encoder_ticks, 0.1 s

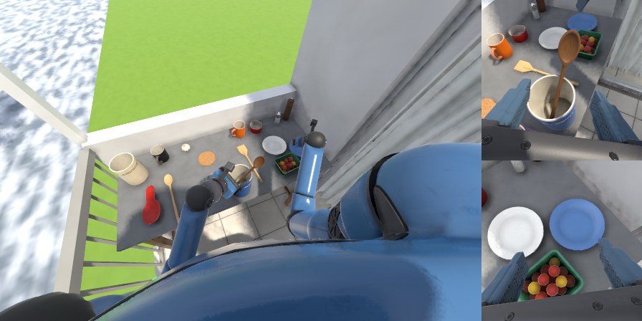R joints 32 8 110 1 -80 170, 524 -489 188, 53 -32 -79, -40 -91 10, 94. L joints -40 -6 136 11 -78 152, 390 -98 282, 48 -65 -59, -87 -42 -25, 80. Torso joints 777. Base. Camera 97 -20 850, 52 -16 -84, -29 -96 0
2411,2137,3302,2054,1137,3980,94,1594,1979,3600,2175,1162,3772,80,777,0,0,2048

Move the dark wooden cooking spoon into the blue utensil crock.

done
